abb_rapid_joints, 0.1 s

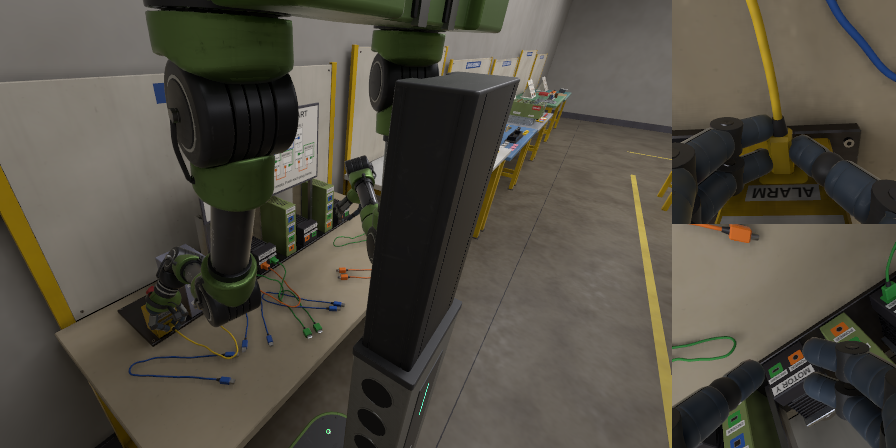R joints 42 -15 125 -20 -86 -100, 345 -448 244, 42 8 -91, 41 87 26, 23, tips 0 -21 146, 12 20 147, -12 19 146. L joints -14 11 65 -41 -76 -72, 540 178 56, 14 -4 -99, 16 99 -2, 8, tips 0 11 145, 12 -14 147, -12 -13 147. Torso joints 817. Base. Camera -254 473 843, 50 -71 -50, -80 -59 5
T_ROB_R: MoveAbsJ [42.1,-15.5,124.7,-19.6,-85.9,-100.1], vmax, fine, tool0;
T_ROB_R: g_MoveTo 22.8;
T_ROB_R: Set_thumb [0.0,-20.6,145.7];
T_ROB_R: Set_index [11.5,19.8,147.0];
T_ROB_R: Set_middle [-11.5,18.9,146.5];
T_ROB_L: MoveAbsJ [-13.7,11.0,64.9,-40.7,-75.6,-72.2], vmax, fine, tool0;
T_ROB_L: g_MoveTo 7.5;
T_ROB_L: Set_thumb [0.0,11.2,144.9];
T_ROB_L: Set_index [11.5,-14.2,147.2];
T_ROB_L: Set_middle [-11.5,-12.6,146.9];
Set_torso [817.4];
Set_base [0.0,0.0,0.0];

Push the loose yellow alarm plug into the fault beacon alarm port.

T_ROB_R: MoveAbsJ [41.9,-15.4,124.6,-19.7,-86.0,-100.0], vmax, fine, tool0;
T_ROB_R: g_MoveTo 22.7;
T_ROB_R: Set_thumb [0.0,-21.3,146.0];
T_ROB_R: Set_index [11.5,19.7,147.1];
T_ROB_R: Set_middle [-11.5,19.5,146.3];
T_ROB_L: MoveAbsJ [-13.4,12.5,62.9,-41.0,-74.8,-71.6], vmax, fine, tool0;
T_ROB_L: g_MoveTo 0.0;
T_ROB_L: Set_thumb [0.0,-4.3,138.0];
T_ROB_L: Set_index [11.5,1.9,141.0];
T_ROB_L: Set_middle [-11.5,2.4,140.9];
Set_base [0.1,0.0,0.0];
